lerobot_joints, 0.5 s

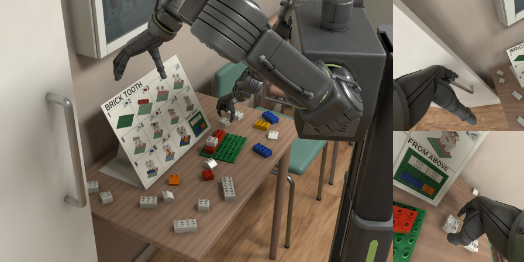R joints 1 81 -65 87 -12 -29 132, 295 -562 35, 0 0 -100, 77 -64 0, 27, tips 12 12 104, 12 66 105, 6 36 62, -8 34 55, -18 33 50. L joints 138 28 -116 117 90 -68 86, 471 52 518, 0 0 -100, -100 0 0, 81, tips 13 10 103, 18 -89 104, 3 -90 105, -11 -90 102, -24 -88 86. Torso joints 812. Base. Camera 248 1093 1058, 8 -83 -55, -100 -10 0
{"right_j1.pos": 1.0, "right_j2.pos": 80.6, "right_j3.pos": -64.9, "right_j4.pos": 87.1, "right_j5.pos": -11.8, "right_j6.pos": -28.7, "right_j7.pos": 131.8, "right_grip.pos": 34, "right_thumb_x.pos": 12.2, "right_thumb_y.pos": 11.6, "right_thumb_z.pos": 103.9, "right_index_x.pos": 12.1, "right_index_y.pos": 66.4, "right_index_z.pos": 105.0, "right_middle_x.pos": 5.6, "right_middle_y.pos": 36.5, "right_middle_z.pos": 61.8, "right_ring_x.pos": -8.0, "right_ring_y.pos": 33.9, "right_ring_z.pos": 55.4, "right_little_x.pos": -17.9, "right_little_y.pos": 33.0, "right_little_z.pos": 49.8, "left_j1.pos": 138.2, "left_j2.pos": 28.4, "left_j3.pos": -115.5, "left_j4.pos": 116.6, "left_j5.pos": 90.1, "left_j6.pos": -67.7, "left_j7.pos": 85.9, "left_grip.pos": 100, "left_thumb_x.pos": 12.6, "left_thumb_y.pos": 10.4, "left_thumb_z.pos": 103.3, "left_index_x.pos": 17.7, "left_index_y.pos": -89.0, "left_index_z.pos": 104.2, "left_middle_x.pos": 3.3, "left_middle_y.pos": -89.5, "left_middle_z.pos": 105.2, "left_ring_x.pos": -10.5, "left_ring_y.pos": -90.1, "left_ring_z.pos": 102.1, "left_little_x.pos": -23.6, "left_little_y.pos": -87.9, "left_little_z.pos": 85.7, "t1.pos": 811.9, "forward.pos": 0.0, "left.pos": 0.0, "turn_left.pos": 0.0}

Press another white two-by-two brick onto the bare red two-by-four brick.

{"right_j1.pos": 1.2, "right_j2.pos": 77.2, "right_j3.pos": -64.6, "right_j4.pos": 83.4, "right_j5.pos": -12.9, "right_j6.pos": -28.0, "right_j7.pos": 131.4, "right_grip.pos": 22, "right_thumb_x.pos": 13.3, "right_thumb_y.pos": 17.9, "right_thumb_z.pos": 103.9, "right_index_x.pos": 13.1, "right_index_y.pos": 58.5, "right_index_z.pos": 105.0, "right_middle_x.pos": 5.6, "right_middle_y.pos": 36.6, "right_middle_z.pos": 61.6, "right_ring_x.pos": -8.1, "right_ring_y.pos": 33.6, "right_ring_z.pos": 55.1, "right_little_x.pos": -17.7, "right_little_y.pos": 33.0, "right_little_z.pos": 49.2, "left_j1.pos": 138.2, "left_j2.pos": 28.4, "left_j3.pos": -115.5, "left_j4.pos": 116.6, "left_j5.pos": 90.1, "left_j6.pos": -67.7, "left_j7.pos": 86.0, "left_grip.pos": 100, "left_thumb_x.pos": 12.6, "left_thumb_y.pos": 10.4, "left_thumb_z.pos": 103.3, "left_index_x.pos": 17.7, "left_index_y.pos": -89.0, "left_index_z.pos": 104.2, "left_middle_x.pos": 3.3, "left_middle_y.pos": -89.5, "left_middle_z.pos": 105.2, "left_ring_x.pos": -10.5, "left_ring_y.pos": -90.1, "left_ring_z.pos": 102.1, "left_little_x.pos": -23.6, "left_little_y.pos": -87.9, "left_little_z.pos": 85.7, "t1.pos": 812.0, "forward.pos": 0.0, "left.pos": -0.1, "turn_left.pos": 0.0}
